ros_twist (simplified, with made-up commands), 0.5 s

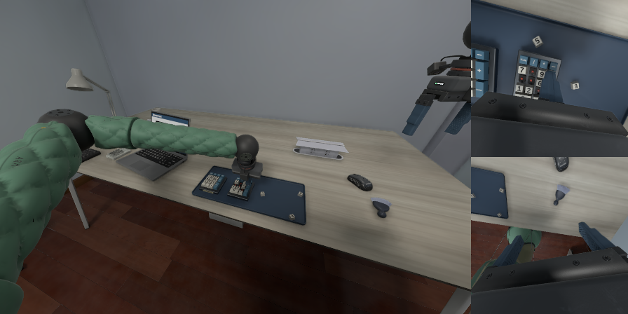R 490 -531 1091, 0 0 -100, 0 -100 0, 110. L 659 -95 797, 28 -12 -95, -41 -91 -1, 0. Camera 145 -9 1241, 85 -5 -52, -6 -100 0

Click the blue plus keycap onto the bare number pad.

right_twist: {linear: {x: 0.001, y: -0.001, z: -0.001}, angular: {x: 0.00, y: 0.00, z: 0.00}}
right_gripper: {position: 0.110}
left_twist: {linear: {x: -0.012, y: -0.024, z: 0.056}, angular: {x: -0.01, y: 0.00, z: 0.17}}
left_gripper: {position: 0.000}
